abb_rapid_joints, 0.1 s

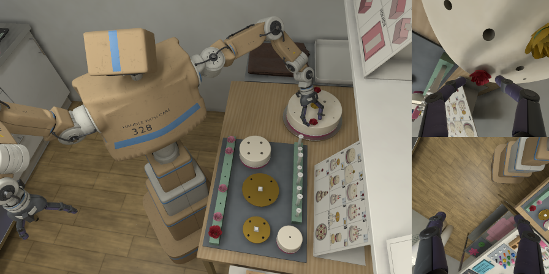R joints -7 147 15 101 -76 55 31, 307 -431 487, 0 0 -100, 0 100 0, 126, tips 0 -74 146, 0 74 147. L joints 62 101 -118 81 -2 19 -4, 236 679 115, 52 -2 -85, -2 100 -3, 54, tips 0 36 146, 0 -35 146. Torso joints 573. Base. Camera 863 -104 1322, -55 20 -81, 48 87 -11
T_ROB_R: MoveAbsJ [-7.1,146.7,15.4,101.2,-75.6,54.7,31.0], vmax, fine, tool0;
T_ROB_R: g_MoveTo 126.1;
T_ROB_R: Set_thumb [0.0,-74.4,146.1];
T_ROB_R: Set_index [0.0,73.6,146.7];
T_ROB_L: MoveAbsJ [61.5,101.1,-118.1,81.5,-2.3,19.1,-3.8], vmax, fine, tool0;
T_ROB_L: g_MoveTo 54.5;
T_ROB_L: Set_thumb [0.0,36.1,145.7];
T_ROB_L: Set_index [0.0,-35.0,146.0];
Set_torso [573.0];
Set_base [0.0,0.0,0.0];

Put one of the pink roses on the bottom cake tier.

T_ROB_R: MoveAbsJ [-7.1,146.7,15.3,101.2,-75.6,54.7,31.0], vmax, fine, tool0;
T_ROB_L: MoveAbsJ [60.6,105.3,-110.9,85.6,-9.1,18.7,-6.3], vmax, fine, tool0;
T_ROB_L: g_MoveTo 62.2;
T_ROB_L: Set_thumb [0.0,39.8,145.7];
T_ROB_L: Set_index [0.0,-39.7,145.9];
Set_base [0.1,-0.1,0.0];
